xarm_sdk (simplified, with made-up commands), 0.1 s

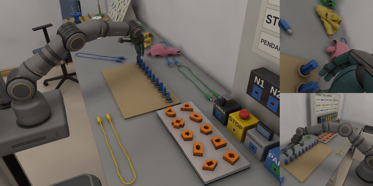R 620 229 78, 0 0 -100, 60 80 0, 25, tips 12 21 105, 20 58 106, 6 58 105. Base. Camera 246 -883 635, 25 79 -56, 93 -35 -7
arm.set_servo_cartesian([619.5, 228.9, 77.9, -179.9, 0.2, 143.4])
arm.set_gripper_position(261)
arm.move_thumb(12.2, 20.8, 104.6)
arm.move_index(19.7, 58.2, 105.7)
arm.move_middle(5.6, 58.2, 105.2)
base.move(0.0, 0.0, 0.0)

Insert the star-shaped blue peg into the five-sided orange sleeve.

arm.set_servo_cartesian([619.7, 228.6, 58.3, -179.9, 0.2, 143.8])
arm.set_gripper_position(263)
arm.move_thumb(12.3, 20.5, 104.7)
arm.move_index(19.6, 58.2, 105.7)
arm.move_middle(5.6, 58.3, 105.2)
base.move(0.0, 0.2, 0.0)
